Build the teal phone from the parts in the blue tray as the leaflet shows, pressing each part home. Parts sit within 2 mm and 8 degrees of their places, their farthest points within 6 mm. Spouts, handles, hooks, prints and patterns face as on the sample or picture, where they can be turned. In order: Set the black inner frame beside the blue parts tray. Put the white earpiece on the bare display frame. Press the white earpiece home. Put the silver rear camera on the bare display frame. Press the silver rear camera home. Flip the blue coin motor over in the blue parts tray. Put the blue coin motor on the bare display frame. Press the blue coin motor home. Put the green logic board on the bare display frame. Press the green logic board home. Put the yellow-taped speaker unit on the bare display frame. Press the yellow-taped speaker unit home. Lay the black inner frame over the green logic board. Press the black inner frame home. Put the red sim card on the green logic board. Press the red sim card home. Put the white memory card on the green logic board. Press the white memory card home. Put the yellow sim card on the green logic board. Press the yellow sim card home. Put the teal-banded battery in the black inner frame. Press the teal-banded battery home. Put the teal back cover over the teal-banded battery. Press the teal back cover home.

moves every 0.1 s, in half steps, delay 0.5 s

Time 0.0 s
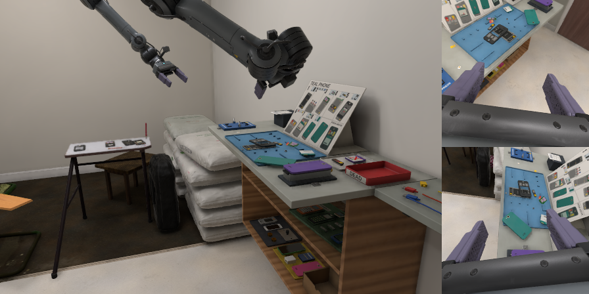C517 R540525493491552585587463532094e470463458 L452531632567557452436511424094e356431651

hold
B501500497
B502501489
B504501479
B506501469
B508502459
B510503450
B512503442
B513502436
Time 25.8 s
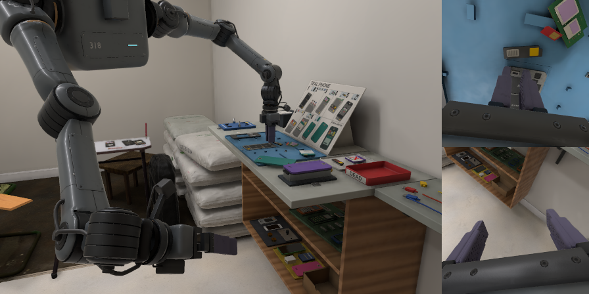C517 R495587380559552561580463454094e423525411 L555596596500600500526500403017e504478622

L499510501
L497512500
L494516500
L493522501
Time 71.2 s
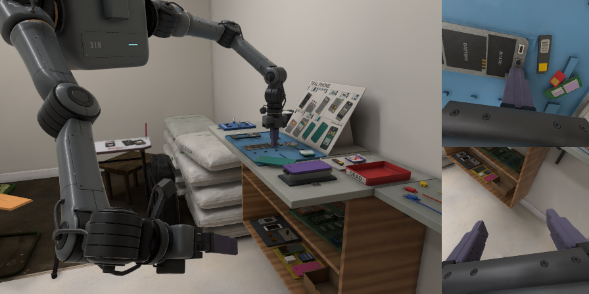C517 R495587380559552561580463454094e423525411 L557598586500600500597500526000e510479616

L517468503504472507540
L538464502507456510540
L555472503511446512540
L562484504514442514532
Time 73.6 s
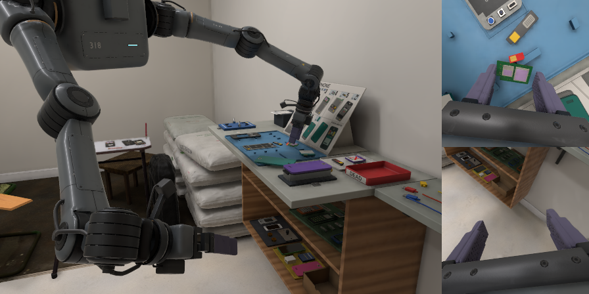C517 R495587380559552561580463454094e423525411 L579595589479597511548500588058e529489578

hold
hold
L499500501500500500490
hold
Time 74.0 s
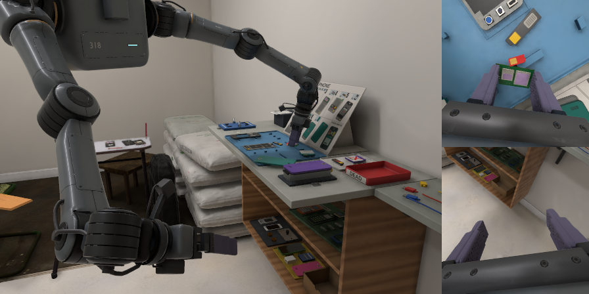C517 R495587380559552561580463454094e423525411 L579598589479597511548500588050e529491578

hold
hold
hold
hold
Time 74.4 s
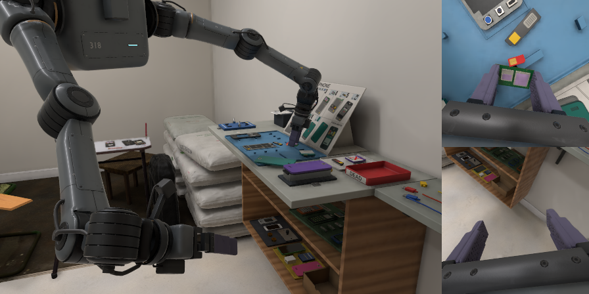C517 R495587380559552561580463454094e423525411 L579598589479597511548500588050e529491578

hold
L500502500500500500496
hold
hold
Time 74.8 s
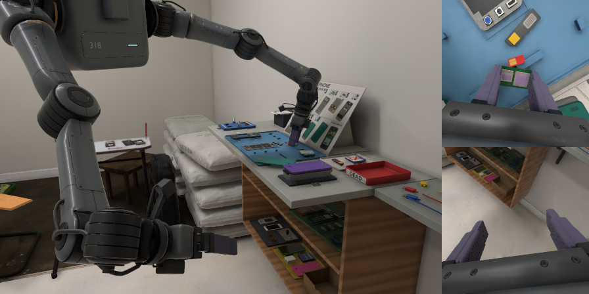C517 R495587380559552561580463454094e423525411 L579598589479597511548500588043e529491578

L503500497
L504498496
L504492499
L503484500
L500474500
L496468501500498500500
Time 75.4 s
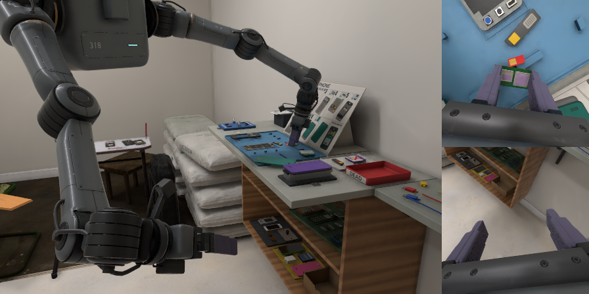C517 R495587380559552561580463454094e423525411 L579598589479597511548500588043e529491578

L476474504499484496500
L456482503500472489500
L438486504500460483500
L426492501498450480500
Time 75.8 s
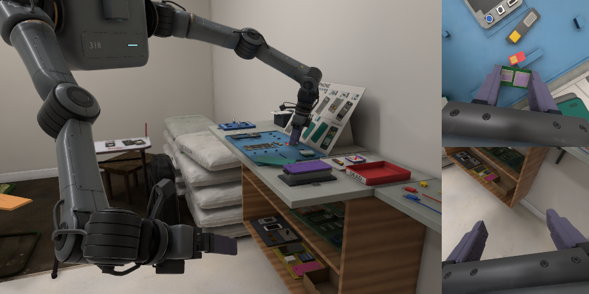C517 R495587380559552561580463454094e423525411 L579595589479597511548500588043e529489579

L418500501495444480500
L415510501493442481500
L424520501495448486500
L441530501495456491500
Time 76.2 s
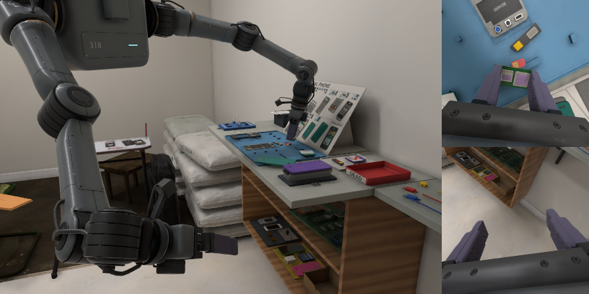C517 R495587380559552561580463454094e423525411 L574591589482598509537498593043e525482594

L463526499496472496500
L486512500497490497500
L499504499
hold
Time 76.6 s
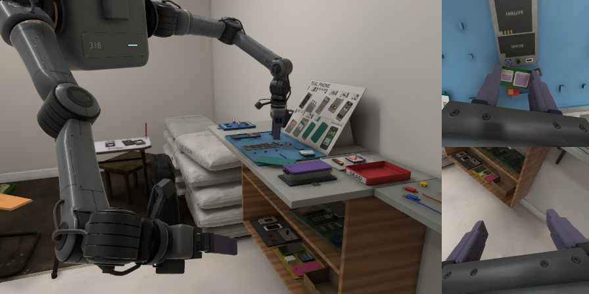C517 R494587380559552561580463454094e423525411 L555591590497600502491497600043e507475620

L500500500501500501500
hold
hold
L500502500
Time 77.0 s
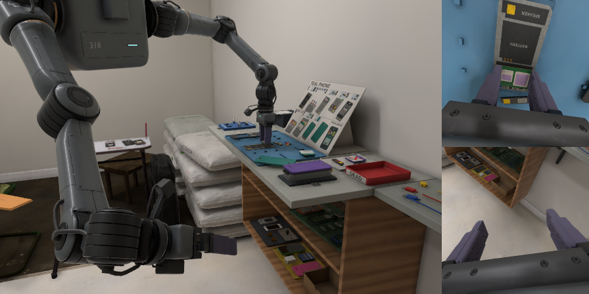C517 R495587380559552561580463454094e423525411 L548595590501600500474501597043e504474622

L500502500500502500500
L499506501
L499512501
L500512500
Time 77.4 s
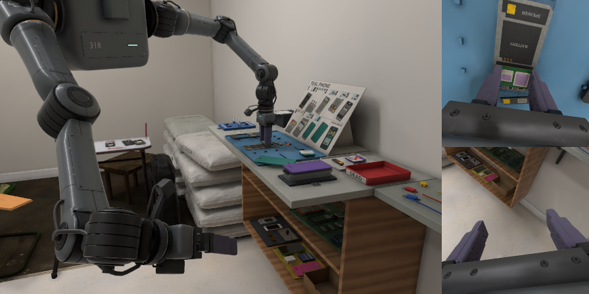C517 R495587380559552561580463454094e423525411 L548595590500600500474500597043e505474622

L500508500
L500506500
L500504500
L500504500
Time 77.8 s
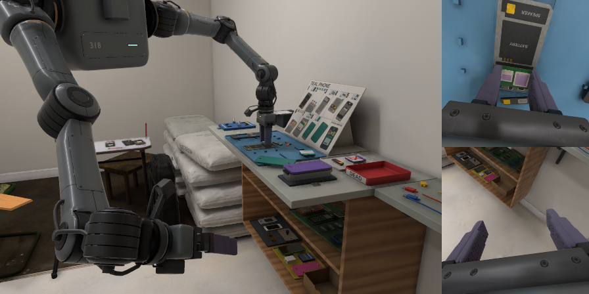C517 R495587380559552561580463454094e423525411 L548596590500600500475500597043e505475622

L500504500
L500504500
hold
hold
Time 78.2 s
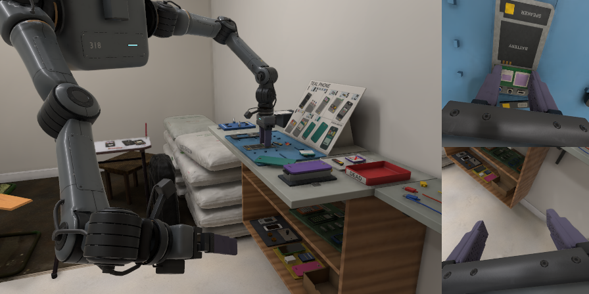C517 R495587380559552561580463454094e423525411 L548598590500600500475500597043e506475621

L500502500500500500510
L500500500500500500505
hold
hold
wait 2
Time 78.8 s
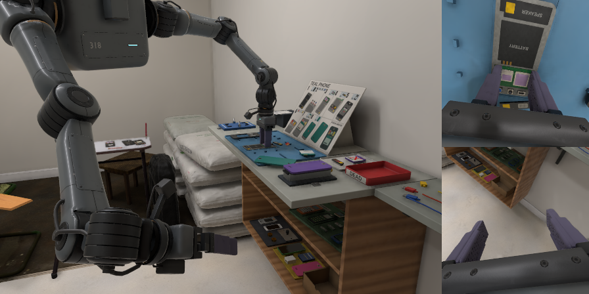C517 R495587380559552561580463454094e423525411 L548598590500600500475500597043e506476621

hold
L500498500
L500490500
L500484500
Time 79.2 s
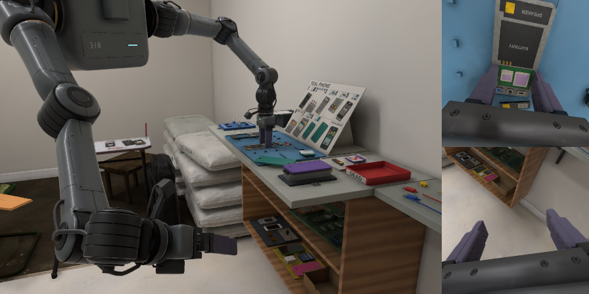C517 R495587380559552561580463454094e423525411 L548598590500600500475500597049e506476621

hold
L500496500
hold
hold
L501502501500500500467
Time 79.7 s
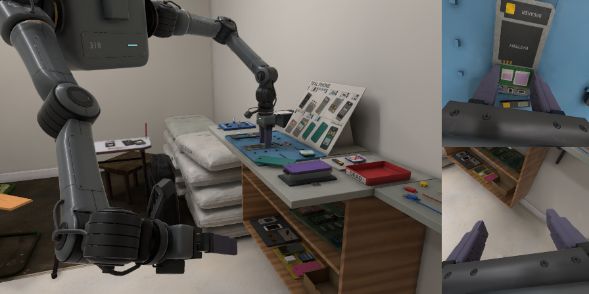C517 R495587380559552561580463454094e423525411 L548596590500600500475500597048e505475621

L504504502
L504504502
L504504502
L501504501
L500504500
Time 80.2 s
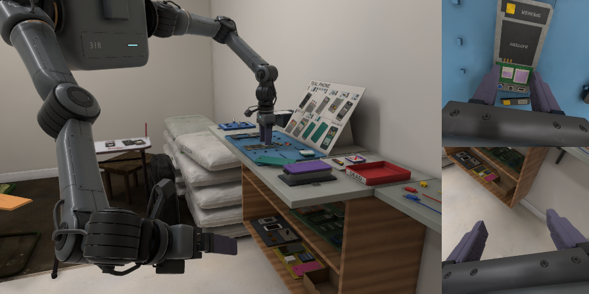C517 R495587380559552561580463454094e423525411 L548596590500600500475500597048e505475621

L500506500
L500510500
L497512500
L494516500
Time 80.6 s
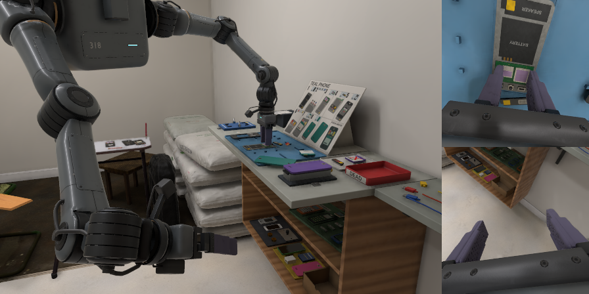C517 R495587380559552561580463454094e423525411 L549597590500600500475500597024e506475621

L494520500
L492524500
L492528500
L490530498
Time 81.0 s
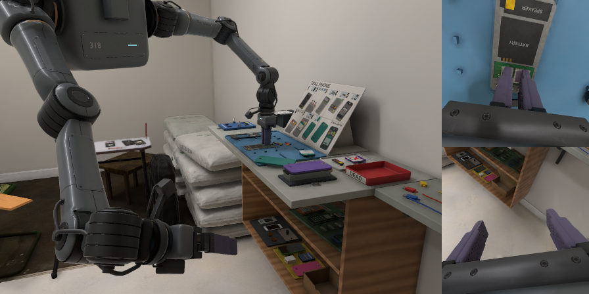C517 R495587380559552561580463454094e423525411 L549598590500600500475500597015e506476620

hold
L492528500
L494518500
L497508500
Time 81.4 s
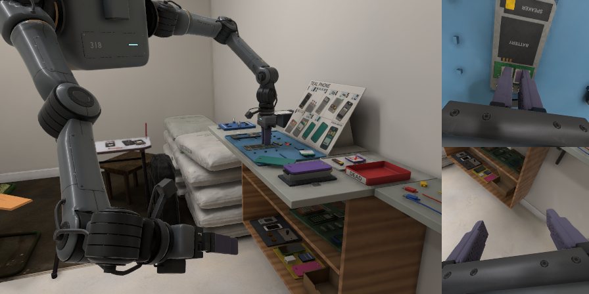C517 R495587381560552561580463454094e423525411 L549598590500600500475500597015e506476621

L497506500
hold
L499506499
hold
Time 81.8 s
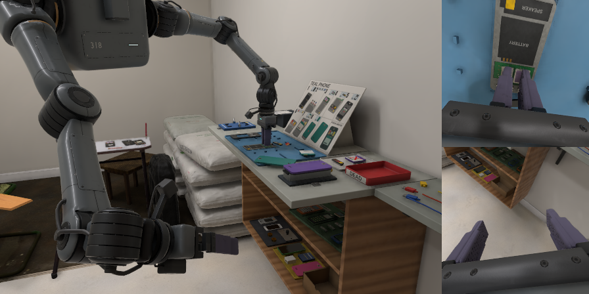C517 R495587380559552561580463454094e423525411 L549598590500600500475500597015e506476621

L499504499500500500540
L499498499500500500540
L501488501500498500540
L524468510500488500540
L546456520500474500540
L563476526500468500540
L564502527500472500528
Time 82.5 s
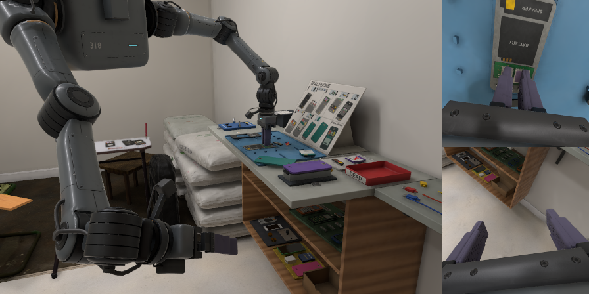C517 R495587380559552561580463454094e423525411 L549598590500600500475500597015e506476621

L541510517500484500500
L514506506
hold
hold
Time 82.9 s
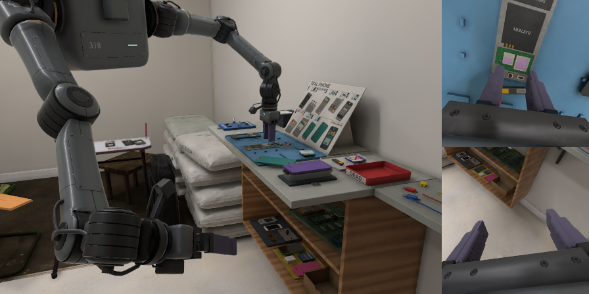C517 R495587380559552561580463454094e423525411 L556591593500600500462500593051e507475620

hold
hold
hold
L499514501500498500494
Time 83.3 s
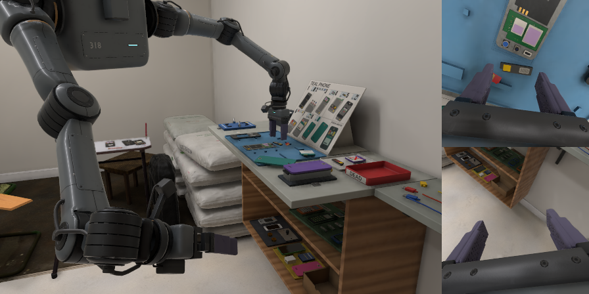C517 R495587380559552561580463454094e423525411 L563592597500600500453500588072e509477617

L499526501
L497526500500498500500
L500518500
L500514503
L500512500
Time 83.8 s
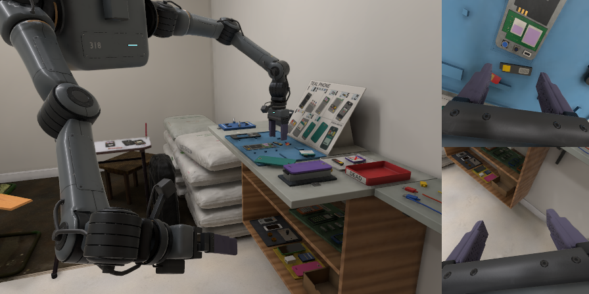C517 R495587380559552561580463454094e423525411 L563593597500600500453500588072e509477617

hold
L500502500
hold
hold
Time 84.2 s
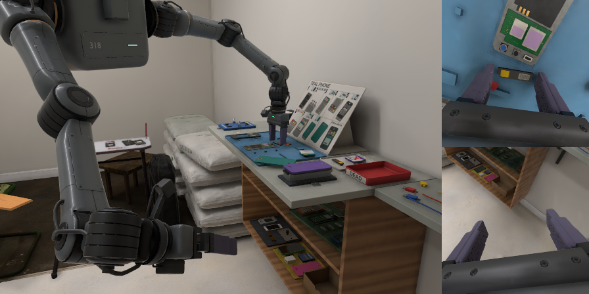C517 R495587380559552561580463454094e423525411 L563598597500600500452500588066e511479616

L500500500500500500488
hold
hold
hold
hold
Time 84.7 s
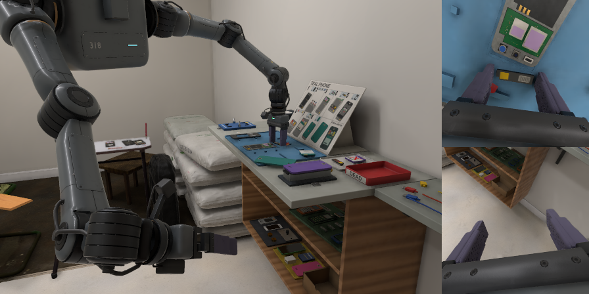C517 R495587380559552561580463454094e423525411 L563599597500600500452500588066e511479615

hold
hold
L500500500500500500496
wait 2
L500496500
L500492500
L500484500
L496474498500502500500
L473464489500506500500
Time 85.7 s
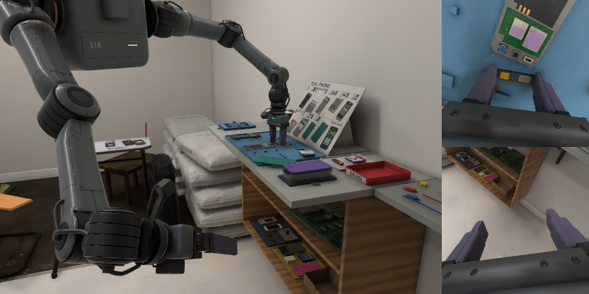C517 R495587380559552561580463454094e423525411 L563599597500600500452500588057e511479615

L447462482500510500500
L423472474500514500500
L407484467500518500500
L403498465499518501500
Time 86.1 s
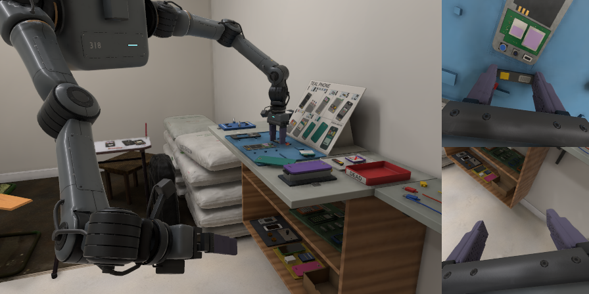C517 R495587380559552561580463454094e423525411 L563596597500600500452500588057e510478616

L405510467499518501500
L419526470500516500500
L436536476500512500500
L465526486499506501500
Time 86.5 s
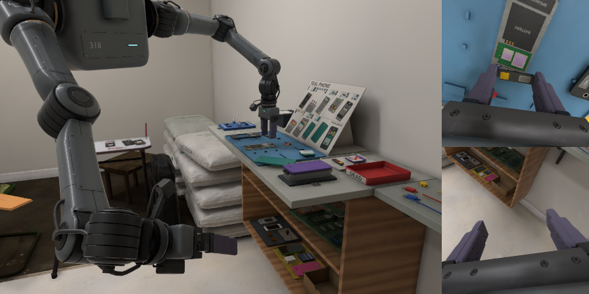C517 R495587380559552561580463454094e423525411 L547589591501600500462500592057e501472625

L489510497
hold
hold
L501500499
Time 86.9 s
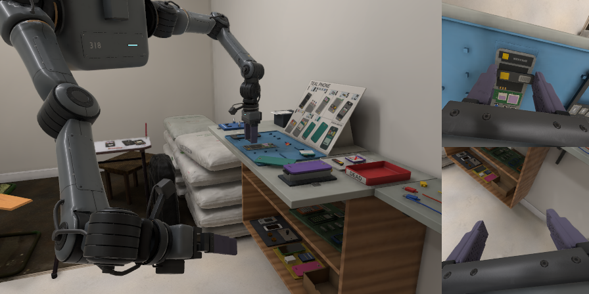C517 R494587380559552561580463454094e423525411 L530593585501600500472500596057e498470627

hold
hold
hold
L501502499
L501508499
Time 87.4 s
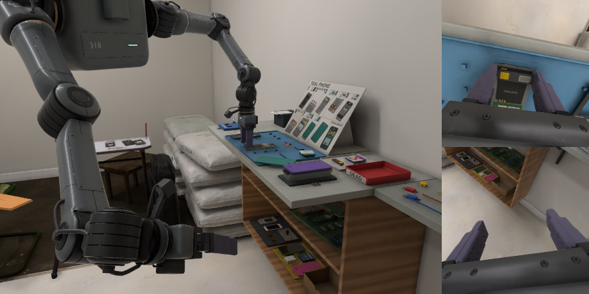C517 R495587380559552561580463454094e423525411 L527595584500600500474500597057e499471626

L500512500
L500512500
L500508500
L500504500
L500504500
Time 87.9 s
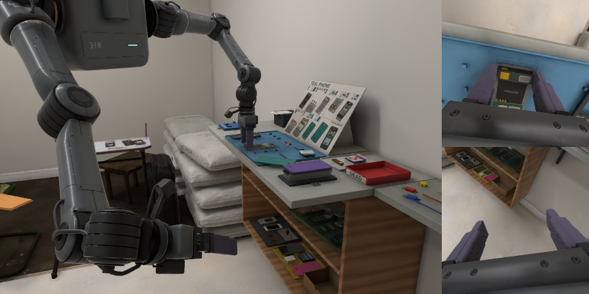C517 R495587380559552561580463454094e423525411 L528595584500600500474500597057e499471626

L500506500
hold
hold
L500502500501500499510
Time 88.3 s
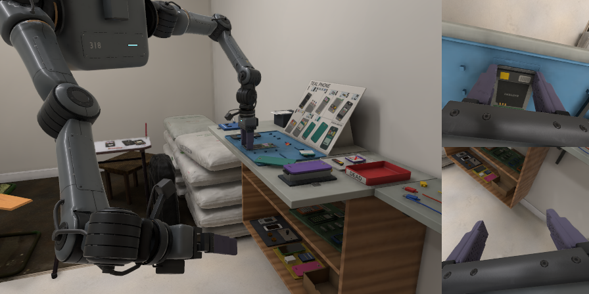C517 R495587380559552561580463454094e423525411 L528598584500600500474500596057e500472625

L500500500501500499505
hold
hold
hold
hold
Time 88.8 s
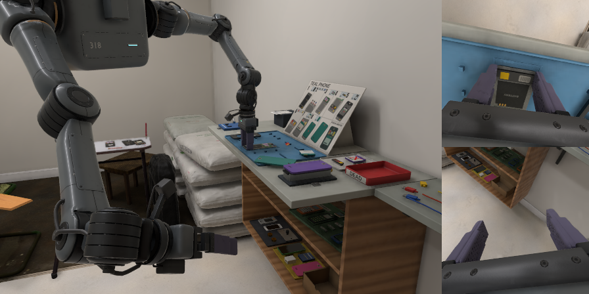C517 R495587380559552561580463454094e423525411 L528598584500600500474500597057e501473625

hold
L500498500
L500490500
L500484500
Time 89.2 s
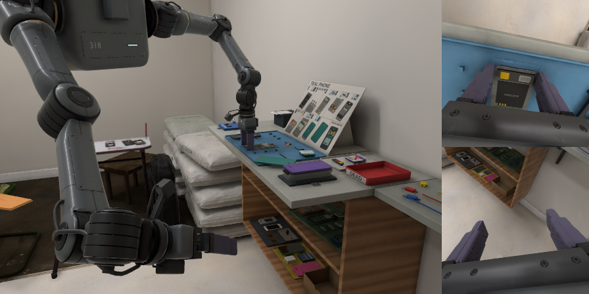C517 R495587380559552561580463454094e423525411 L528598584501600500474500597062e501473625

L500488500
hold
hold
hold
L500502500500500500460
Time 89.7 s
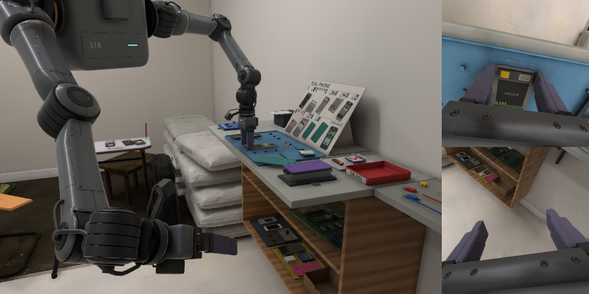C517 R495587380559552561580463454094e423525411 L528597584501600500474500597062e500472626

L500504500500500500460
L500504500499500501460
L500504500
L500504500
L499504499500500500472
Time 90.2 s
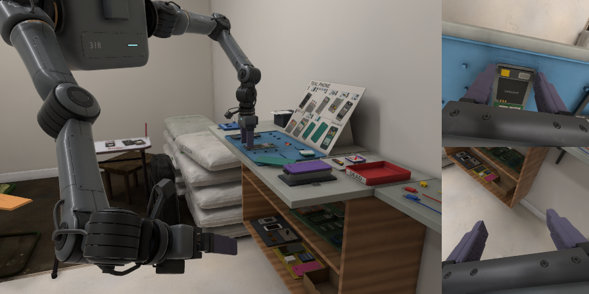C517 R495587380559552561580463454094e423525411 L528596583501600500474500597062e500472626

L497506500
L499510501
L497512500
L496518501
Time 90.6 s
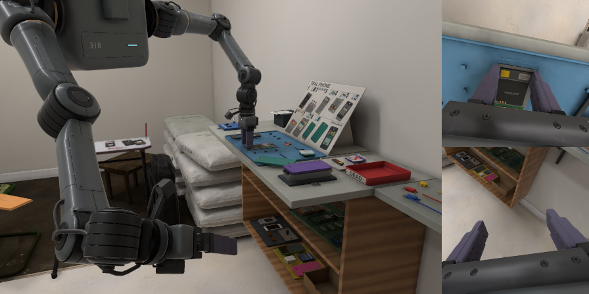C517 R495587380559552561580463454094e423525411 L528597584500600500474500597042e500472626

L494520500
L492524500
L492528500
L490530501501500501500
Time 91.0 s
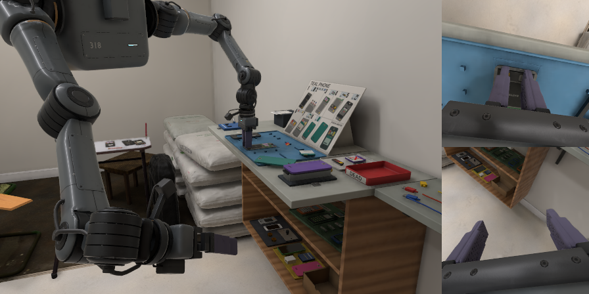C517 R495587380559552561580463454094e423525411 L528598583500600500474500597022e500472625

hold
L490528501
L494518500
L497508500
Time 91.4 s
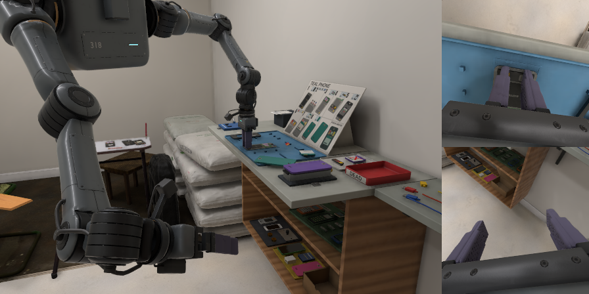C517 R495587381560552561580463454094e423525411 L528598583501600500474501596022e500472625

L499506501
hold
hold
hold
L499498501500500500540
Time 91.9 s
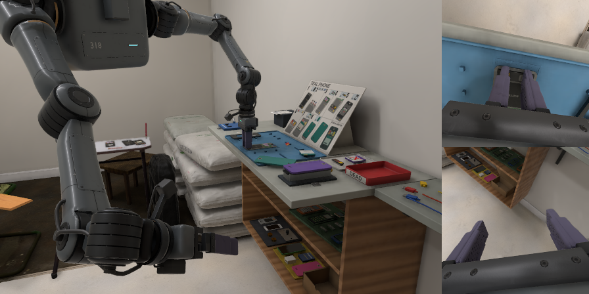C517 R495587380559552561580463454094e423525411 L528598583500600500474500596022e500472625

L498488504500500500540
L501472521500500500540
L503460547500500500540
L504464571500500500540
L504476585500500500540
L505488592500500500531
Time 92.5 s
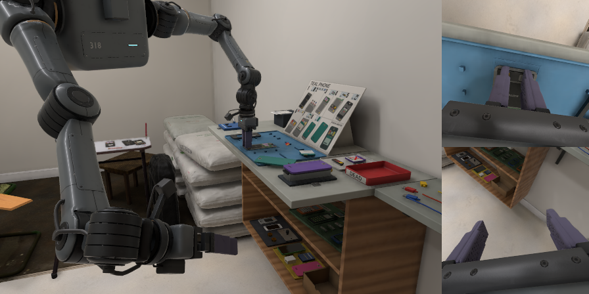C517 R495587380559552561580463454094e423525411 L527597584500600500474500596021e500472626

L506494594
L506500594
L505506592
L505512581e489498505
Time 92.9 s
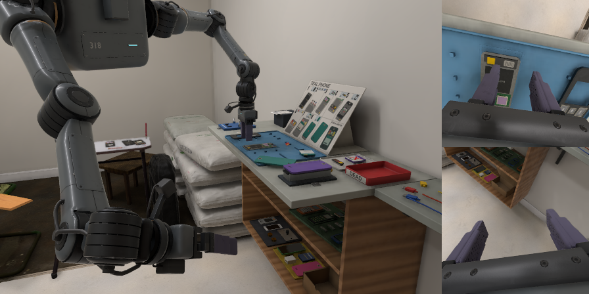C517 R495587380559552561580463454094e423525411 L528590596500600500474500597063e491464632

L505516567
L503514538
L500508511
hold
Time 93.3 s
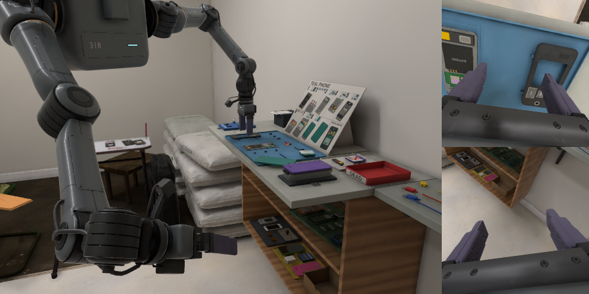C517 R495587380559552561580463454094e423525411 L529589614500600500474500597087e486460634

hold
hold
L500510500500500500495
L500520500
